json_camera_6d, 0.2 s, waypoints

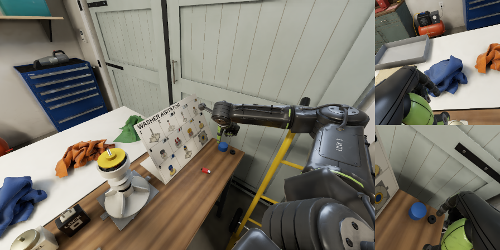R 171 61 693, -5 79 61, 68 -42 61, 37, tips 15 11 124, 15 82 126, 6 43 74, -9 41 66, -21 39 59. L -488 190 315, 10 58 81, 95 19 -25, 18, tips 15 -23 124, 15 -70 126, 6 -43 74, -10 -41 66, -22 -39 60. Base. Head -37 35. Camera 1400, 0 -81 -58
{"right": {"position": [0.171, 0.061, 0.693], "rotation": [-0.734, -0.442, 0.515, 0.677, -0.419, 0.605], "gripper": 0.037, "thumb": [0.015, 0.011, 0.124], "index": [0.015, 0.082, 0.126], "middle": [0.006, 0.043, 0.074], "ring": [-0.009, 0.041, 0.066], "little": [-0.021, 0.039, 0.059]}, "left": {"position": [-0.488, 0.190, 0.315], "rotation": [0.293, -0.795, 0.531, 0.951, 0.185, -0.248], "gripper": 0.018, "thumb": [0.015, -0.023, 0.124], "index": [0.015, -0.070, 0.126], "middle": [0.006, -0.043, 0.074], "ring": [-0.010, -0.041, 0.066], "little": [-0.022, -0.039, 0.060]}, "base": [0.000, 0.000, 0.000], "head": [-0.649, 0.619]}

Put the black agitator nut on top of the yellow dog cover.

{"right": {"position": [0.237, 0.092, 0.756], "rotation": [-0.552, -0.495, 0.671, 0.834, -0.320, 0.450], "gripper": 0.037, "thumb": [0.015, 0.011, 0.124], "index": [0.015, 0.083, 0.126], "middle": [0.006, 0.043, 0.074], "ring": [-0.009, 0.041, 0.066], "little": [-0.021, 0.039, 0.060]}, "left": {"position": [-0.488, 0.190, 0.315], "rotation": [0.302, -0.794, 0.527, 0.947, 0.189, -0.258], "gripper": 0.019, "thumb": [0.015, -0.023, 0.124], "index": [0.016, -0.070, 0.126], "middle": [0.006, -0.043, 0.074], "ring": [-0.010, -0.041, 0.066], "little": [-0.021, -0.040, 0.059]}, "base": [0.000, 0.000, 0.000], "head": [-0.649, 0.619]}
